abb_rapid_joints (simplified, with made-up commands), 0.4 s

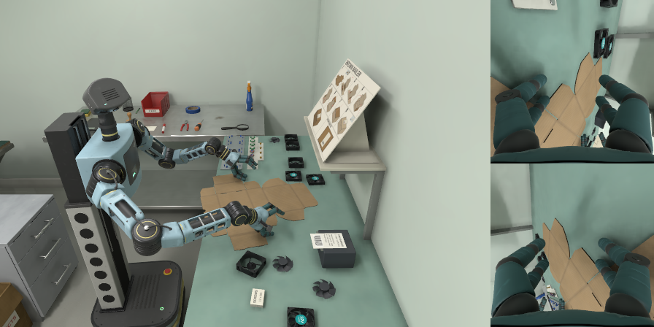R joints 60 51 -64 80 -97 36 -14, 682 -228 848, 68 45 -58, -49 -32 -81, 75, tips 19 -46 131, 19 45 131, -19 45 131, -19 -46 131. L joints 24 26 -21 107 -155 64 12, 621 170 848, 78 -24 -59, 56 -17 81, 74, tips 19 46 131, 19 -44 131, -19 -44 131, -19 46 131. Torso joints 588. Base. Camera 509 -1251 1698, 6 87 -49, 100 -8 -3
T_ROB_R: MoveAbsJ [60.2,50.6,-63.6,80.2,-97.2,35.8,-14.0], v10, fine, tool0;
T_ROB_R: g_MoveTo 74.8;
T_ROB_R: Set_thumb [18.6,-46.1,130.9];
T_ROB_R: Set_index [18.6,44.9,130.9];
T_ROB_R: Set_middle [-18.6,45.0,130.9];
T_ROB_R: Set_ring [-18.6,-46.0,130.8];
T_ROB_L: MoveAbsJ [23.8,26.1,-21.2,107.0,-155.3,64.2,12.2], v10, fine, tool0;
T_ROB_L: g_MoveTo 73.9;
T_ROB_L: Set_thumb [18.6,45.8,130.9];
T_ROB_L: Set_index [18.6,-44.2,131.1];
T_ROB_L: Set_middle [-18.6,-44.2,131.1];
T_ROB_L: Set_ring [-18.6,45.9,131.0];
Set_torso [587.9];
Set_base [0.0,0.0,0.0];

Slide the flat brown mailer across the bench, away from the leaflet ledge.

T_ROB_R: MoveAbsJ [53.6,65.0,-63.9,104.8,-123.3,34.4,21.2], v300, fine, tool0;
T_ROB_R: g_MoveTo 76.4;
T_ROB_R: Set_thumb [18.6,-45.7,130.8];
T_ROB_R: Set_index [18.6,45.9,130.5];
T_ROB_R: Set_middle [-18.6,47.5,130.9];
T_ROB_R: Set_ring [-18.6,-45.9,130.5];
T_ROB_L: MoveAbsJ [27.9,31.9,-20.8,99.1,-122.4,61.4,-19.0], v80, fine, tool0;
T_ROB_L: g_MoveTo 77.1;
T_ROB_L: Set_thumb [18.6,45.9,130.6];
T_ROB_L: Set_index [18.6,-47.5,131.1];
T_ROB_L: Set_middle [-18.6,-47.5,131.1];
T_ROB_L: Set_ring [-18.6,45.9,130.7];
Set_base [-0.1,-0.2,0.0];
